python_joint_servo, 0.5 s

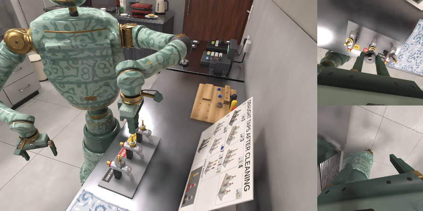R joints 18 47 -45 116 77 -109 84, 327 -250 822, 0 0 -100, 0 -100 0, 110. L joints 102 36 -95 91 131 -109 154, 504 181 1091, -1 0 -100, 90 -44 -1, 32. Torso joints 391. Base. Camera 987 142 1561, -76 20 -61, 24 97 2
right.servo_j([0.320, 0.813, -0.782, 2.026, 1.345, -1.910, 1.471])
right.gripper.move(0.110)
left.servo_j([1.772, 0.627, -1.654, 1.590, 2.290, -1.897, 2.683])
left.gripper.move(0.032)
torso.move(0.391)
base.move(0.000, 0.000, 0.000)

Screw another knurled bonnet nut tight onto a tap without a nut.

right.servo_j([0.319, 0.813, -0.781, 2.026, 1.346, -1.909, 1.469])
left.servo_j([1.739, 0.595, -1.655, 1.561, 2.245, -1.861, 2.676])
left.gripper.move(0.024)
